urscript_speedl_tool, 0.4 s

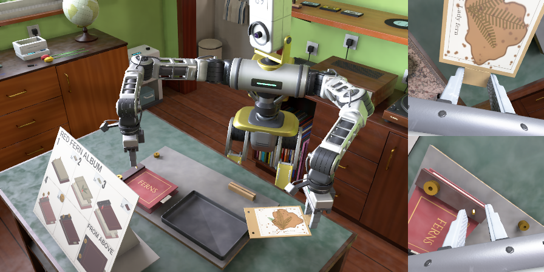R -244 798 1037, -1 100 0, -17 0 99, 30. L 314 792 757, 0 100 0, -6 0 100, 39. Base. Camera 1718, 0 56 83, 100 -1 0

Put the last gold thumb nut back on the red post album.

speedl(in_tool([-0.115, 0.115, 0.014, 0.02, 0.01, -2.12]), a=5) # right
rq_move(186) # right
speedl(in_tool([0.000, 0.000, 0.000, 0.00, 0.00, 0.00]), a=5) # left
rq_move(184) # left
set_base([0.000, 0.000, 0.000])
